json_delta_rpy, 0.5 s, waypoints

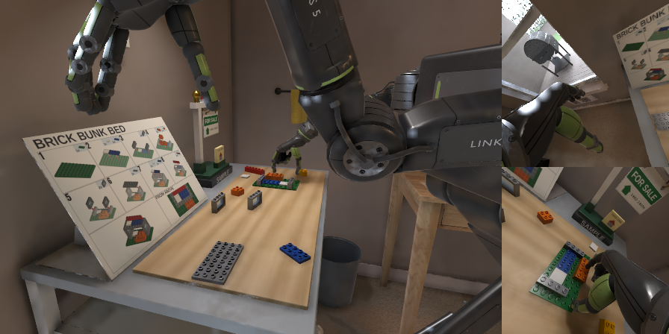R 286 -538 56, 2 1 -100, 92 -39 1, 48, tips 15 3 124, 15 90 125, 6 43 74, -10 40 66, -22 40 59. L 581 135 337, 0 0 -100, -100 0 0, 96, tips 15 12 123, 21 -106 124, 4 -106 125, -13 -107 122, -28 -104 102. Base. Camera 510 443 348, -9 -96 -27, -100 9 0

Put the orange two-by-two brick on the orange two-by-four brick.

{"right": {"position": {"x": 15.0, "y": 7.9, "z": 13.5}, "rotation": {"roll": 0.2, "pitch": 0.1, "yaw": -1.3}, "thumb": {"thumb_x": 0.0, "thumb_y": 0.2, "thumb_z": 0.0}, "index": {"index_x": 0.0, "index_y": 0.4, "index_z": 0.0}, "middle": {"middle_x": 0.0, "middle_y": 0.0, "middle_z": 0.1}, "ring": {"ring_x": 0.0, "ring_y": 0.0, "ring_z": 0.1}, "little": {"little_x": 0.2, "little_y": 0.0, "little_z": 0.0}}, "left": {"position": {"x": 0.5, "y": 0.0, "z": -0.3}, "rotation": {"roll": 0.1, "pitch": 0.0, "yaw": 0.0}}, "base": {"forward": 0.0, "left": -0.1, "turn_left": 0.0}}
